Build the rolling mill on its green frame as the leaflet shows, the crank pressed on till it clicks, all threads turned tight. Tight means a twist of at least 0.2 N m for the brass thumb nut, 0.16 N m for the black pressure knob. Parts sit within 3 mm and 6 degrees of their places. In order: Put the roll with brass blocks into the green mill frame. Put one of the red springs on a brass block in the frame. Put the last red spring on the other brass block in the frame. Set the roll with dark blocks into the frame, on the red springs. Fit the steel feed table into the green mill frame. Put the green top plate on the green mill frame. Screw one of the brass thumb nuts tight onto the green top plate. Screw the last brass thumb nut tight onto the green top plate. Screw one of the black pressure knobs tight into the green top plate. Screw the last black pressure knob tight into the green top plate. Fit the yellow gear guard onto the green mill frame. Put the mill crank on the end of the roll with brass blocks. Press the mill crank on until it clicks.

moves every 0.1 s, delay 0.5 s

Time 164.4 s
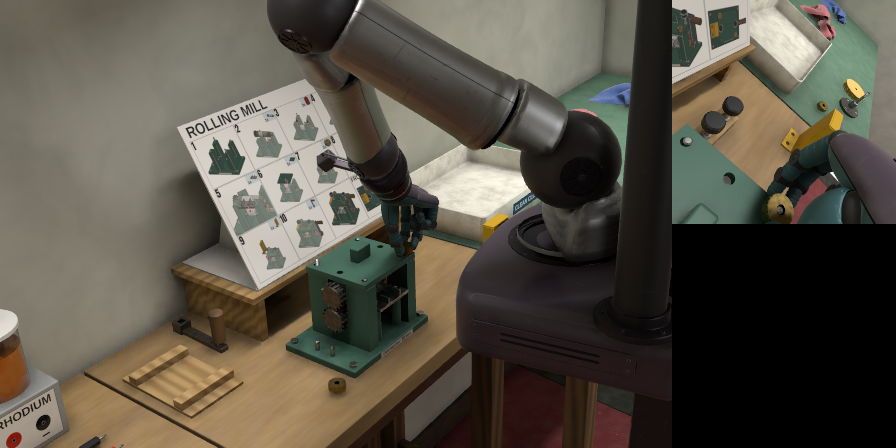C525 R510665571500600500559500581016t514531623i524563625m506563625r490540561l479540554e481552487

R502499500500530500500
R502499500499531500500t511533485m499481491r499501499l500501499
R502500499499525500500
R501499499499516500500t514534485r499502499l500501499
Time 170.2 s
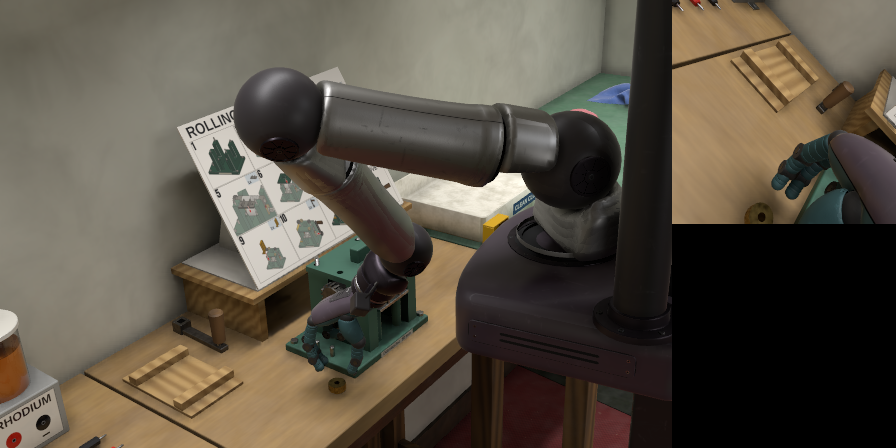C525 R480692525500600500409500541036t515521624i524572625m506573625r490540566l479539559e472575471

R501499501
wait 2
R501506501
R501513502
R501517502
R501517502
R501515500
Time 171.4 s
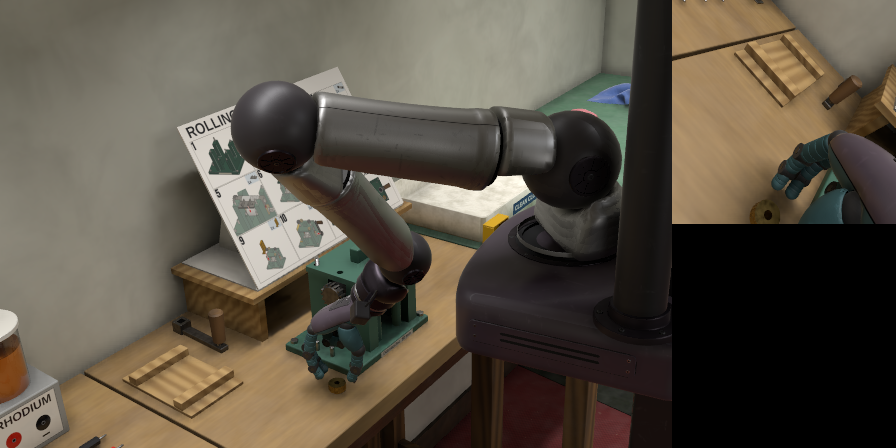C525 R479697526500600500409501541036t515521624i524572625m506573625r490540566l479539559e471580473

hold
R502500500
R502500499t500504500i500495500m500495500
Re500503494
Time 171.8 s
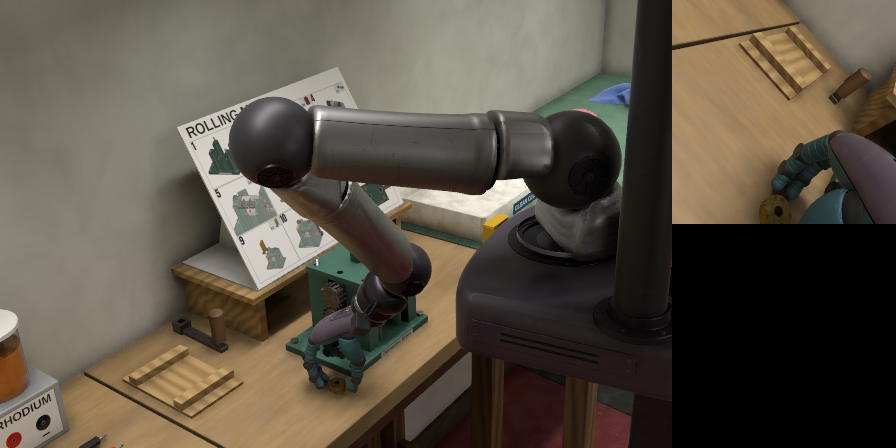C525 R479700526500600500409500541036t515521624i524572625m506573625r490540566l479539559e470583474

R501500500t500504500m500495500
Rt500503500i500495500m500495500
Rt500503500m500495500
Rt500503500i500495500m500495500
Rt500503500i500495500m500495500
Rt500499500i500501500m500494500
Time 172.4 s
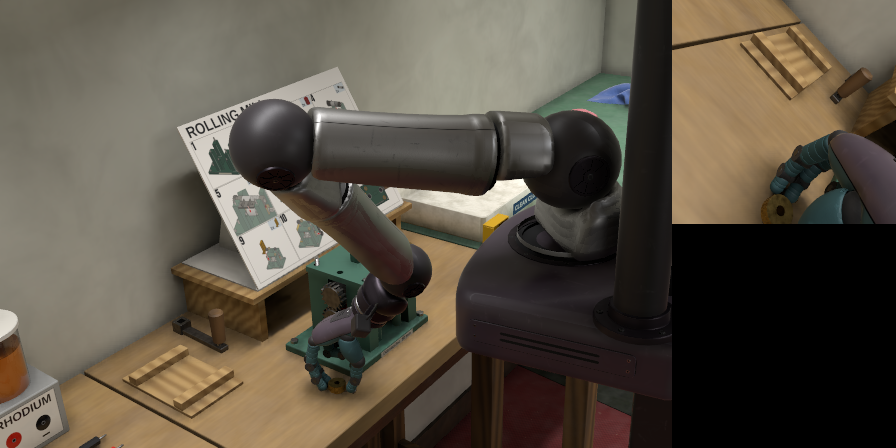C525 R479701526500600500409501541027t515525624i524567625m506568625r490540566l479539559e470584472

Rt501504499i500498499m500498499
Rt501513497i499495498m500496497r500500498l500501498
Rt501517496i499492498m500495497r500500497l501500497
Rt501513497i499494499m500495498l501500497
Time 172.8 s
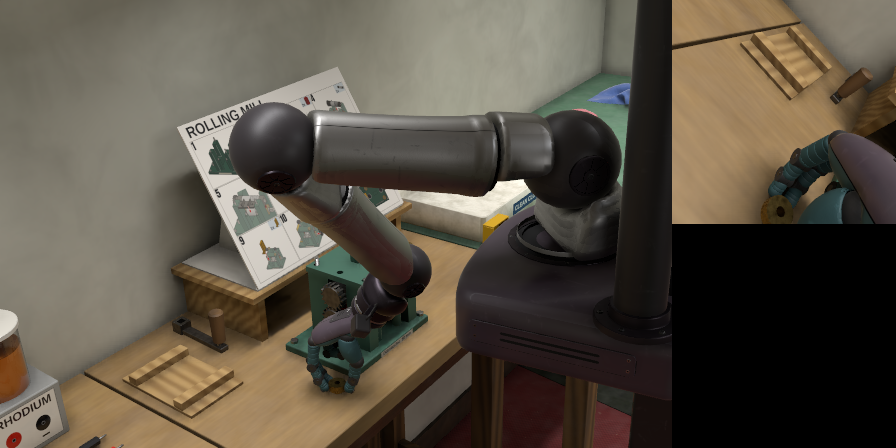C525 R479701526500600500409500541021t515527624i524563626m506562626r490540566l479539559e470584472

Rt501514496i499493498m500494497r500500497l501500497
Rr500500497
Rt502516496i498491497m500492497l500500498
Rr500500497l500500498
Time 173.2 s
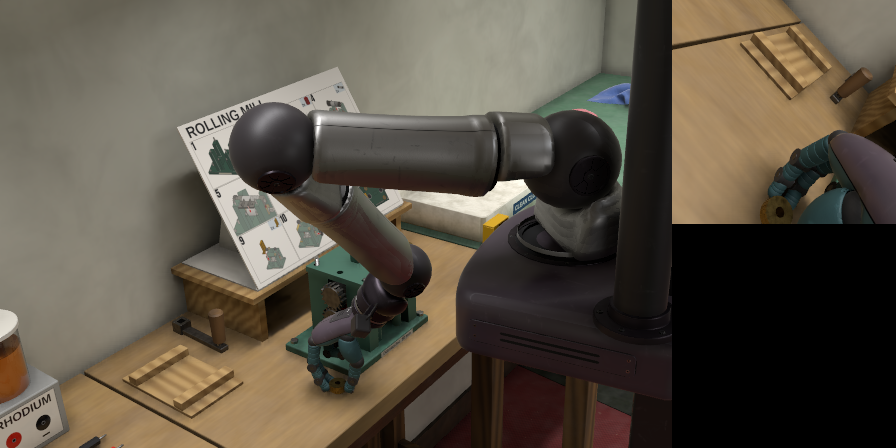C525 R479701526500600500409500541019t515528624i524562625m506561625r490540564l479539558e470584472

Ri498490497l500501498
Rt502517495m499492497r500501497l500501498
R501499500
R501495500l500501499
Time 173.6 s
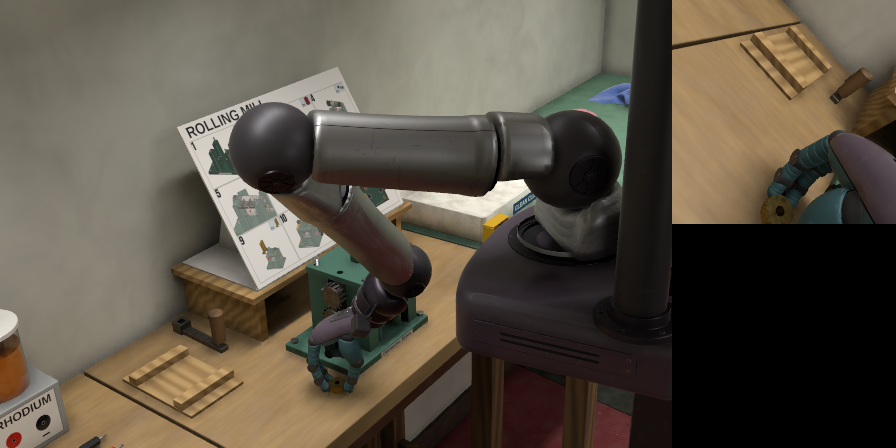C525 R479701526500600500409500541018t515528624i524562625m506561625r490540561l479539555e470584472

R501490500t502518495m500492497r499501499l500501499
R502486500
R502486500t502519494r500501499l500501499
R502490500i499489497m500491496r500501499
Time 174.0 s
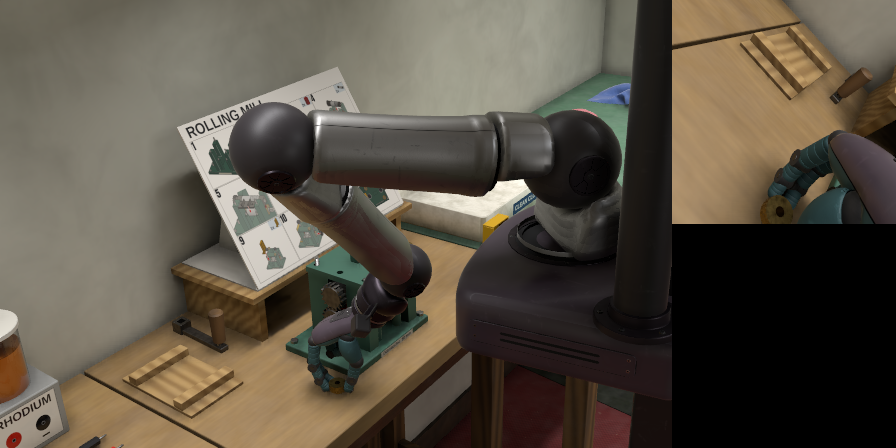C525 R479701526500600500409500541018t515528624i524562625m506561625r490541558l479540552e470584472

hold
Rt502520494i498489496r500501499
Rm499490496
Ri497489496
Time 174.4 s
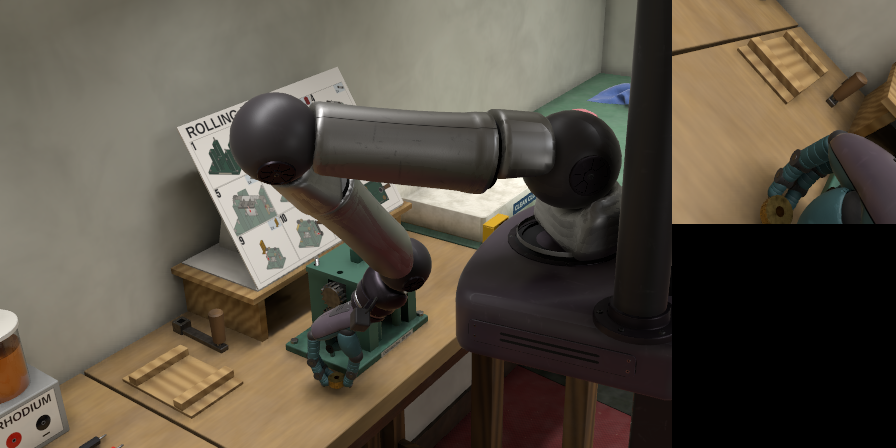C525 R479697526500600500409500541018t515529624i524562625m506561625r490542557l478541551e471580472

R501498500500499501500t502521493
R501491501500496501500
R501483502500490500500
R501472504500481500500
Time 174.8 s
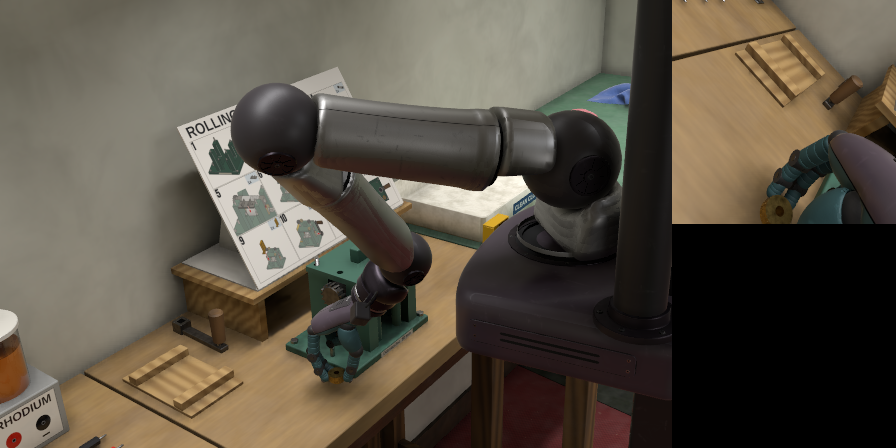C525 R479696526500600500409500541018t515529624i524562625m506561625r490543556l478542551e471579472

R500465507500471500500e504481514
R499459512500459500500e503484520
R498457517499449500500e501488526
R499458522499443500500e500494532
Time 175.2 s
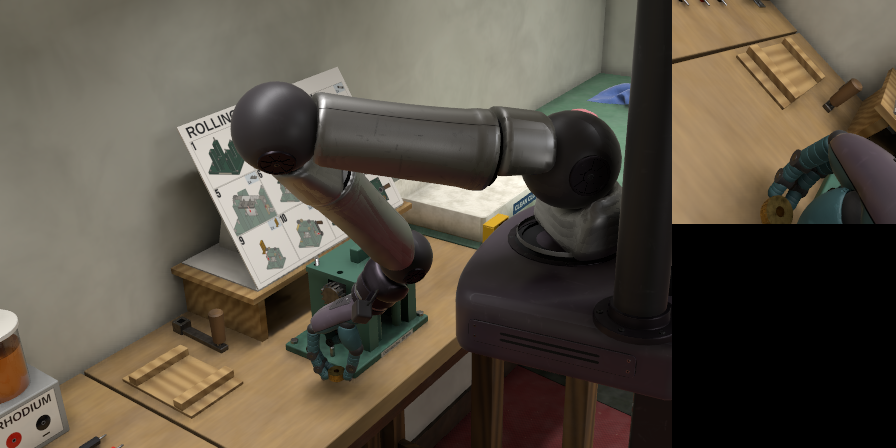C525 R479693526500600500407500537018t515529624i523562625m506561625r490543556l478542551e471577473

R499461527499440500500e499500534
R499465531499439500500e498506534
R498469534499438499500e498510533
R497474537499438499500e502502537
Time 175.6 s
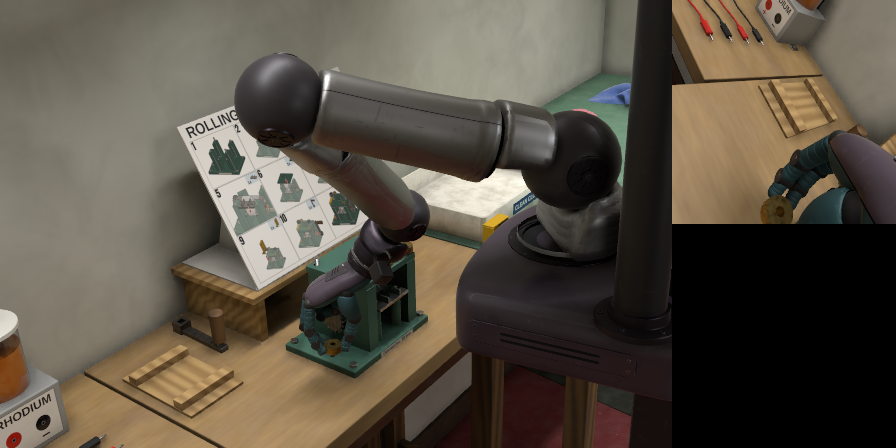C525 R478680529500600500400500493017t515529624i523562625m506561625r490543556l478542551e472571479

R496477539499439499500e506495540
R496480543499441499500e509492541
R496483545500444499500e510492539
R496488543500451499500e508499533
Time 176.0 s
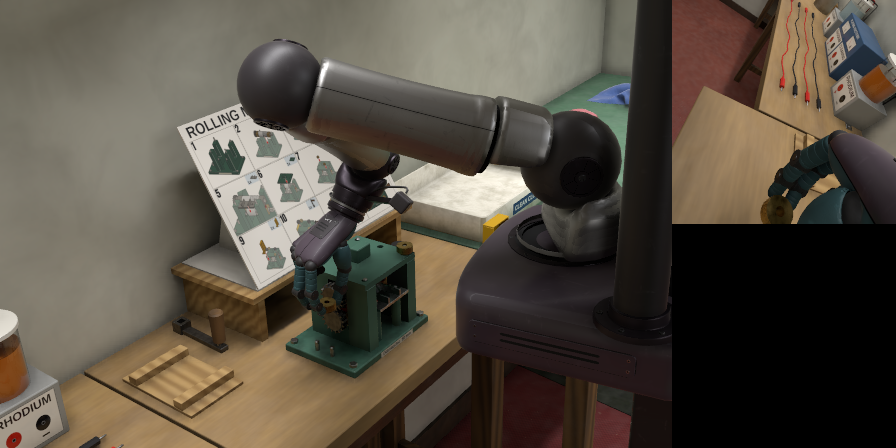C525 R477668539500600500430500429017t515529624i523562625m506561625r490543556l478542551e472572490

R495492539500460499500e504508526
R496499530500473500500
R498504522500484500500
R500505512501492500500
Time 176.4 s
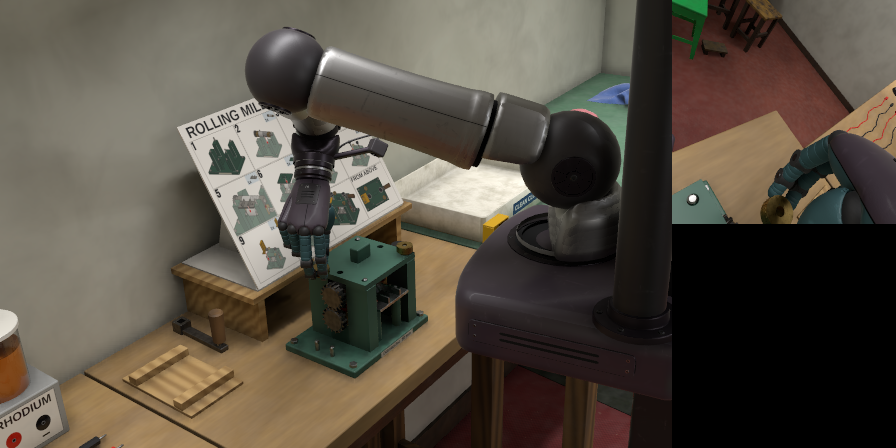C525 R475661553502600500495500400017t515529624i523562625m506561625r490543556l478542551e474570504

hold
R501501501
hold
hold
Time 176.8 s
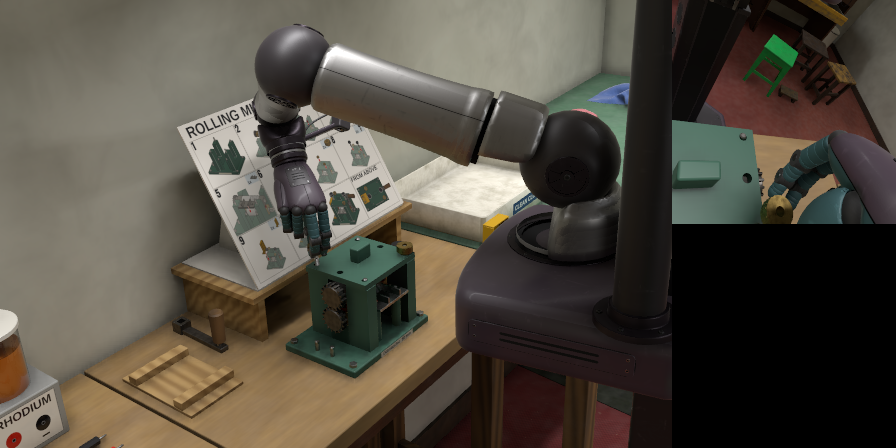C525 R473660565502600500533499406017t515529624i523562625m506561625r490543556l478542551e475573512

hold
hold
R501499499
hold
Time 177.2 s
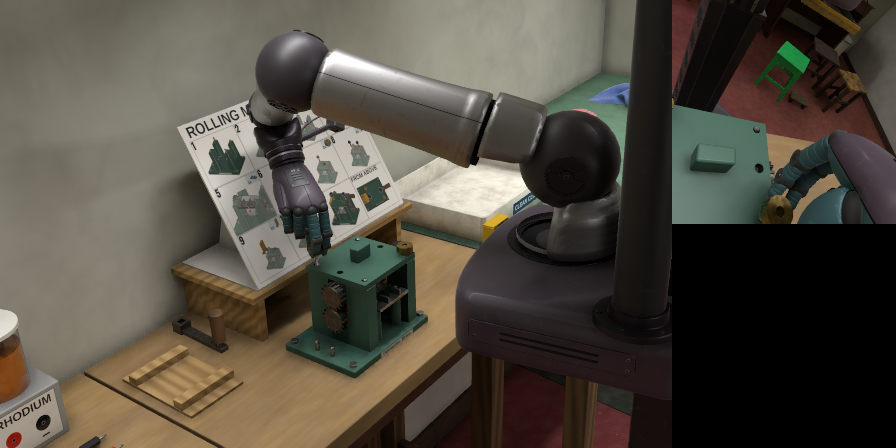C525 R473661566502600501536500407017t515529624i523562625m506561625r490543556l478542551e475574512

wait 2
R502500499499500500500
hold
R502502498
R502503499499500500500
R502505499
R502505500
R501504500
hold
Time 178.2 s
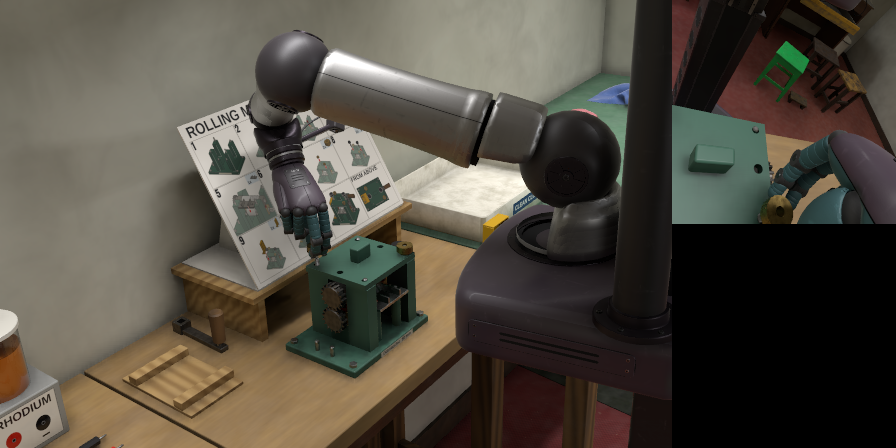C525 R473661566502600500536500407017t515529624i523562625m506561625r490543556l478542551e475574512

hold
hold
R501502500
R501505500
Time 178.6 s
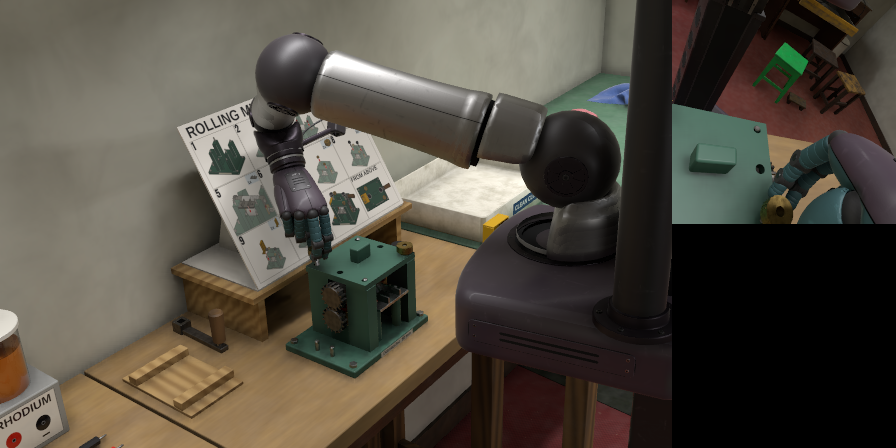C525 R473663566502600500536499407017t515529624i523562625m506561625r490543556l478542551e475575513

R501505500
hold
hold
R501500500500514501500t501520494m500491496
R501500500500530501500
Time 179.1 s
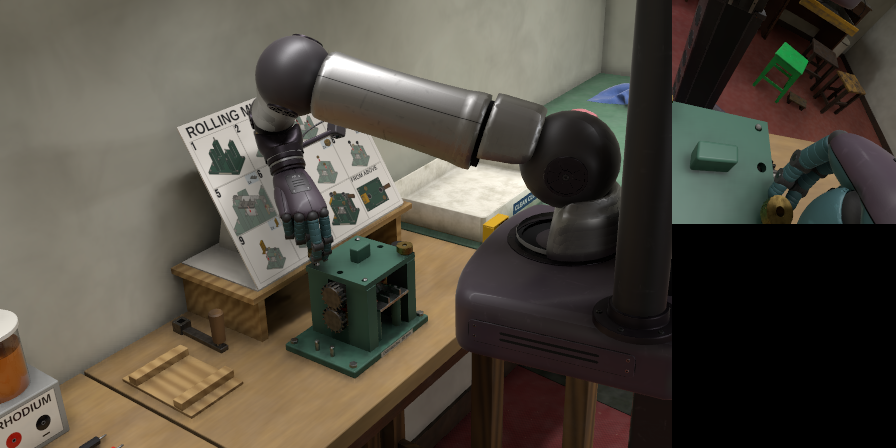C525 R473664566502600500536499407017t515529624i523562625m506561625r490543556l478542551e475576513

R501500500500548501500t501518494m500492496
R501500500500559500500
R501500500500566500500
R501500500500569501500t502517495i499490497m500492497
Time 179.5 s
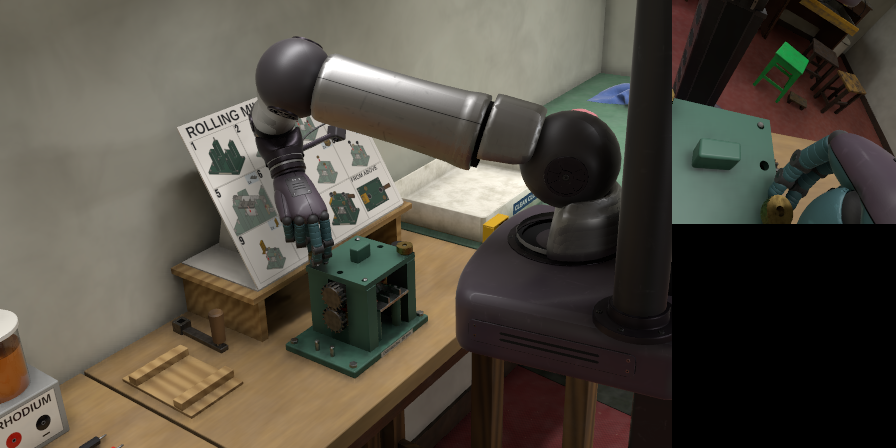C525 R473665566502600500535499406017t515529624i523562625m506561625r490543556l478542551e475576514

R501500500500570501500t503517495e506476490
R501500500500570501500
R501500500500569500500
R501500500501569500500e500476465
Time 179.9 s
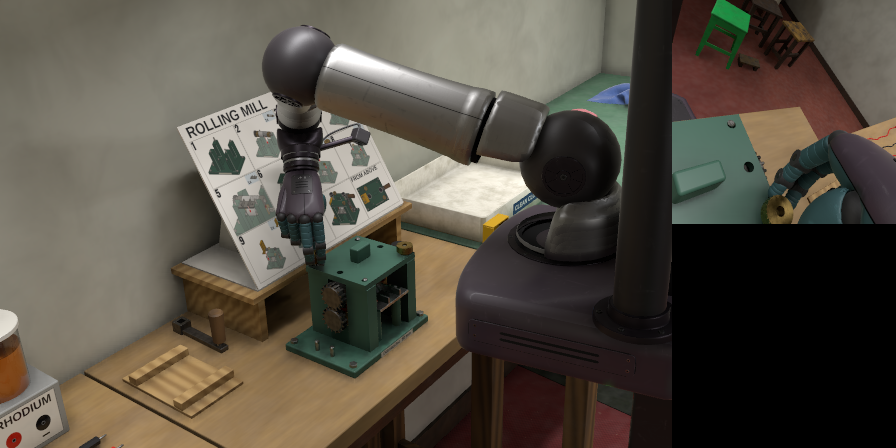C525 R473665566502600499479499402018t513529624i523562625m506561625r490543556l478542551e478571518

R501500499501569500500
R501500499501569500500e499480448
R501500499500569500500
R501500499500569499500t505517495e503484441
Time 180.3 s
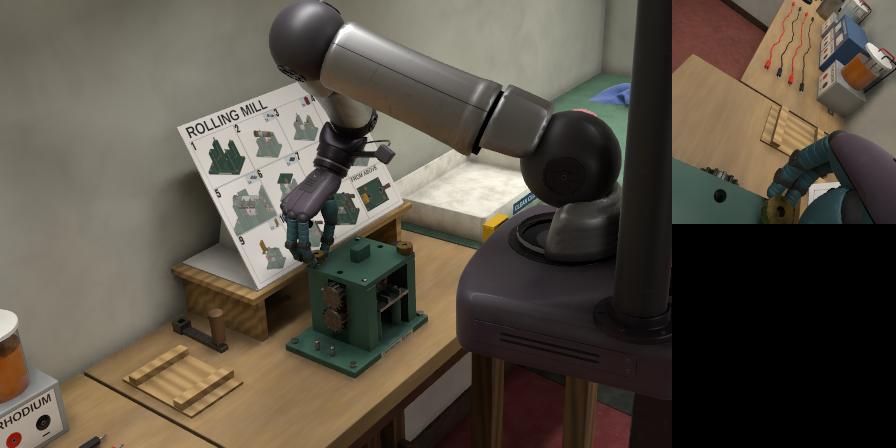C525 R473665566500600498413499451018t513529624i524561625m506561625r490543556l478542551e480562513

R501500499500568499500
R501500499501567499500
R501500499501567499500
R501500499501566499500
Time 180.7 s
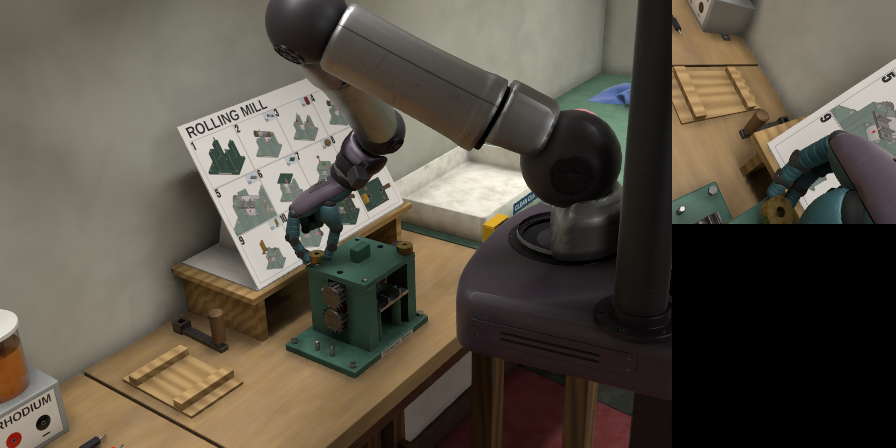C525 R473665566499600499405499532018t512528624i524561625m506561625r490543556l478542551e480554497

R500499499500567499500
R500499499500568499500
R499499499500569500500
R499500499499569500500e487520528
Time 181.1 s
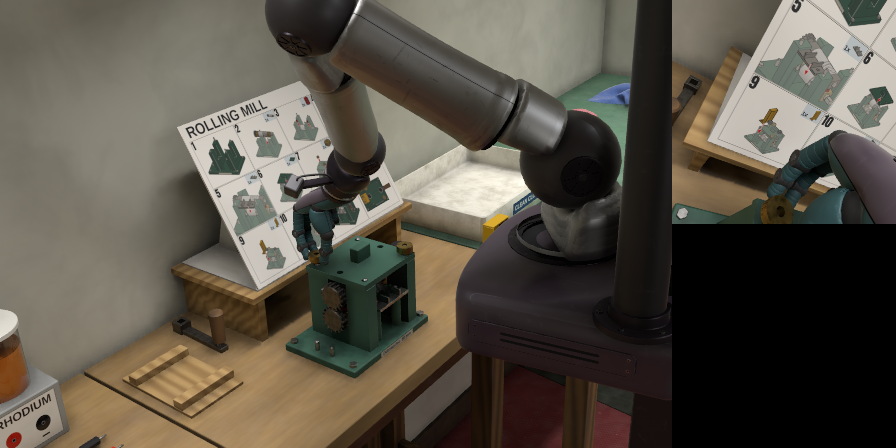C525 R473665566499600500459500591018t513529624i524562625m506561625r490543556l478542551e485546484

R499500499499569500500
R499500500499569500500
R499500500499569500500t504517495
R499500500499569500500
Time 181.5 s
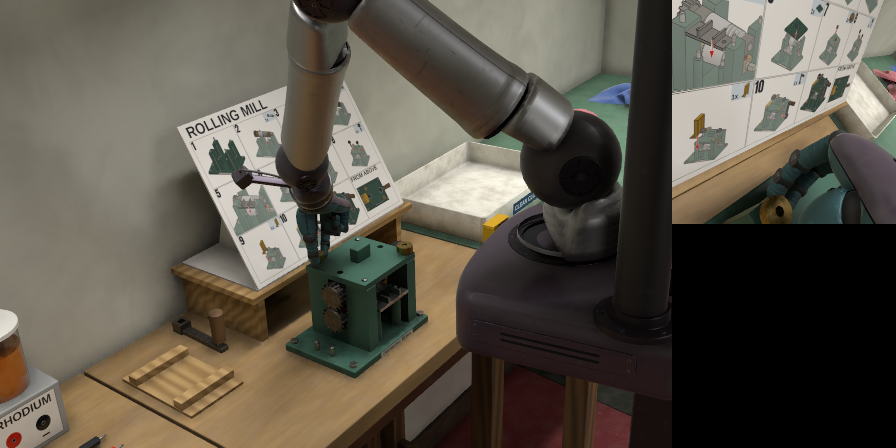C525 R473665566499600501539499592018t514528624i524562625m506561625r490543556l478542551e487543491

R500500501499569501500e499526548
R500500501499568501500
R500500501499561501500
R500500502499551500500
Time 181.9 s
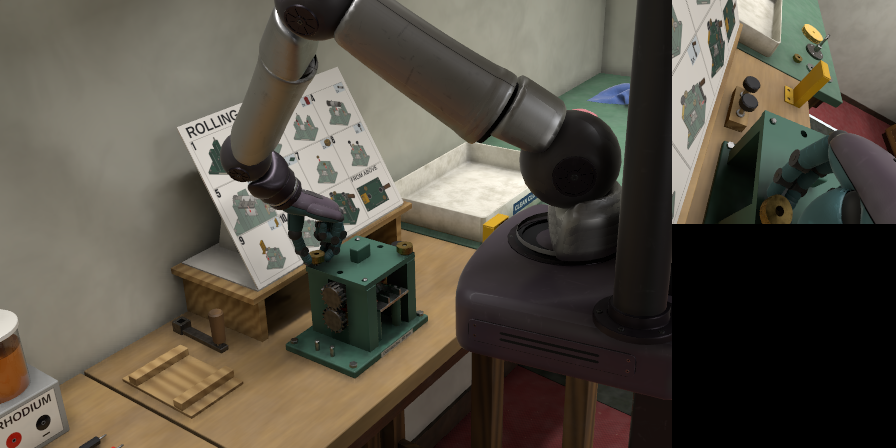C525 R473665566500600502595499532018t514529624i524562625m506561626r490543556l478542551e482553502

R500500501499534500500
hold
R501500501500506501500
hold
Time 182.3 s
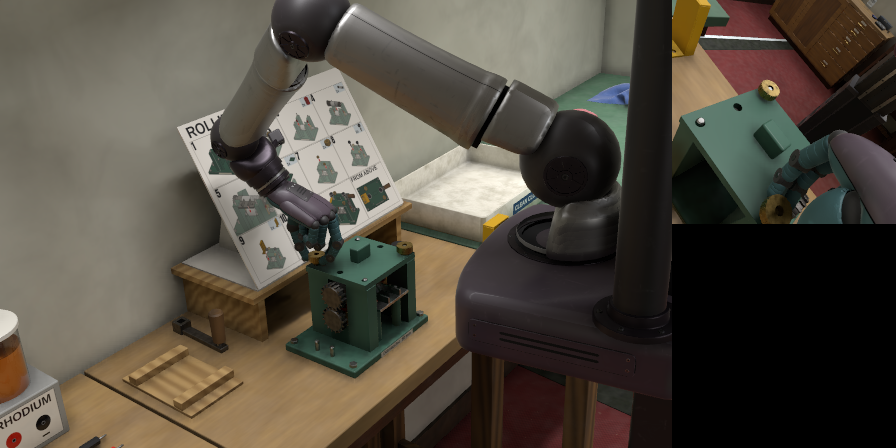C525 R473665565501600501588500452018t515528624i524562625m506561625r490543556l478542551e482560517

hold
Rt503514496i498491497m499494497
Rt501506499i499496499m500497499
Rt500499500i500501500m500501500
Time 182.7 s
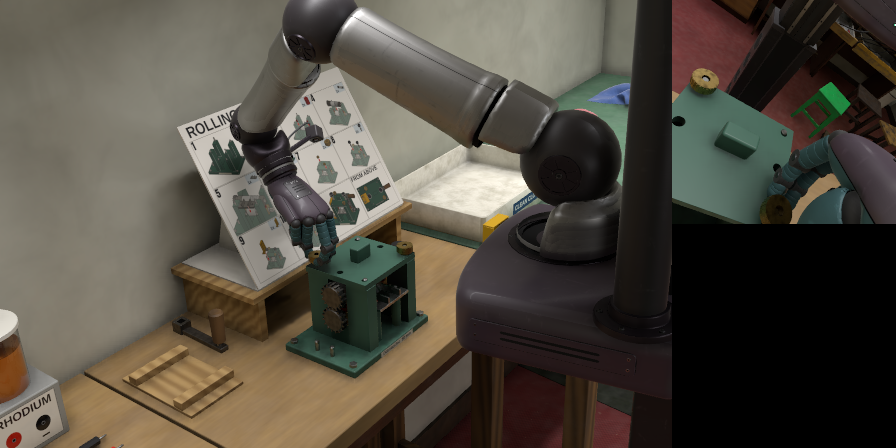C525 R473665566501600499563499423018t515529624i524562626m506561625r490543556l478542551e484561522

Rt500497500i500503500m500503500
Rt500495500i500504500m500504500
Rt500492500i500509499m500510499r500500503l500499503
Rt500496500r500499504
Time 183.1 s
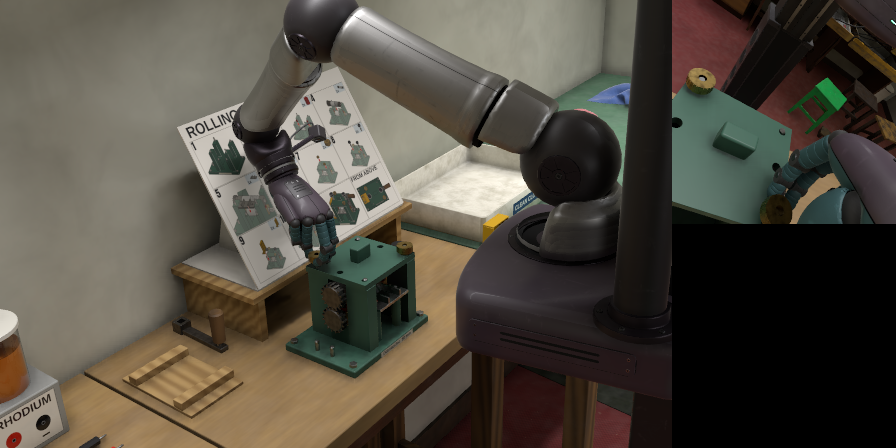C525 R473665566501600499563499422018t515528624i524562626m506561625r490543556l478542551e484561523

Rt500499500i499504500m500505500r500498507l501498506
R501499500500499500500l500499504
R501499500500488500500r500500504l500500503
R501499500500474501500i500499500r500500502l500500502
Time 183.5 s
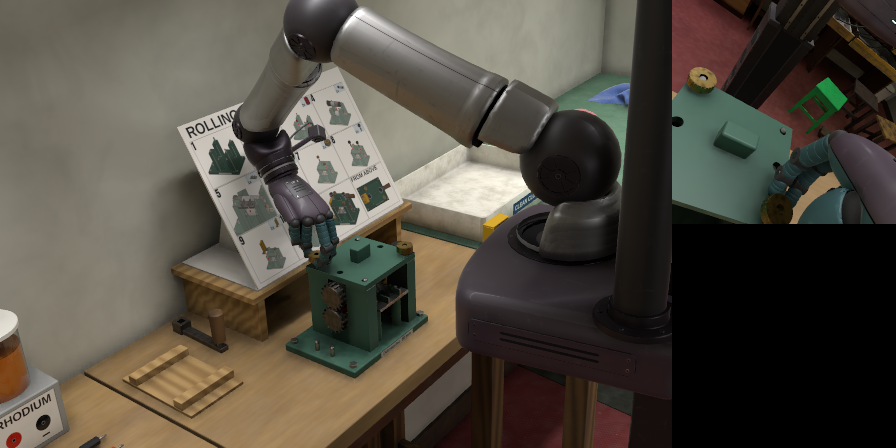C525 R473665566500600500563499422026t515525624i524566626m506565626r490543556l478542551e484561523

R501499499500456501500r500500502
R501499499500442500500
R500499499501433500500r500499502l501500501
R500499499501429500500
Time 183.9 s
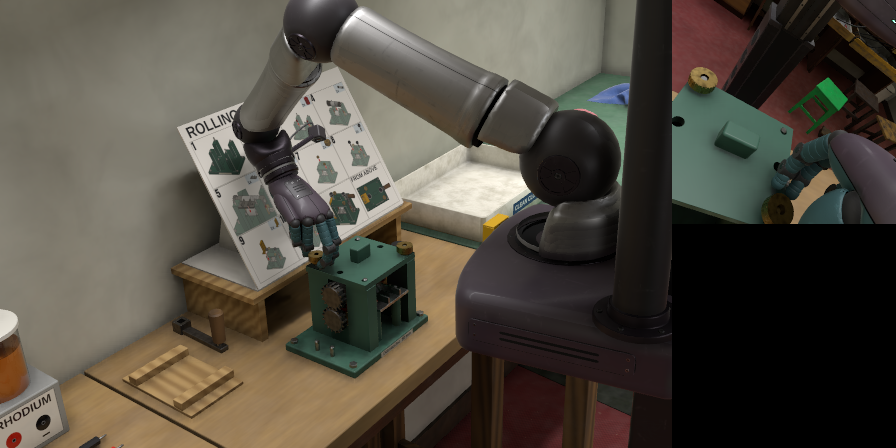C525 R473665566501600500563499423035t515522624i524572625m506572625r490541563l478540557e484561522

R501499499500428500500e506472457
R501499499500428499500l500499501
R501499499501428499500
R501499499501428500500
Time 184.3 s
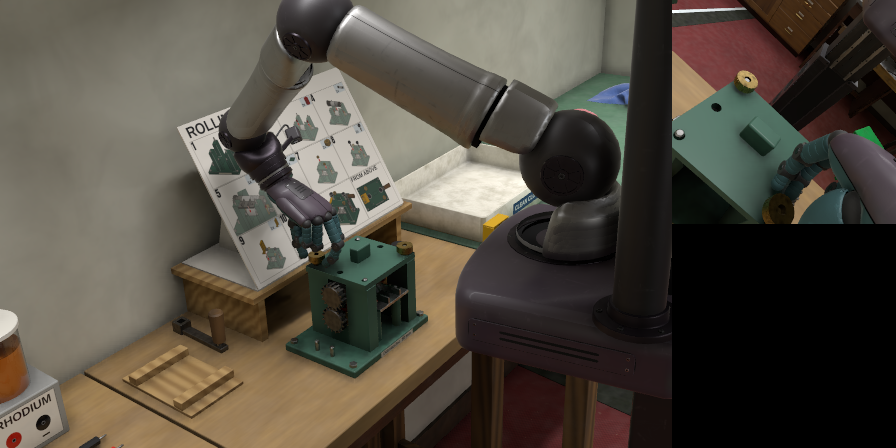C525 R473665566500600500594500466034t515522624i524571625m506572625r490541565l478540558e481558512

R501499499501428500500
R502499500500428500500
R502500499500429500500
R502501497499432500500
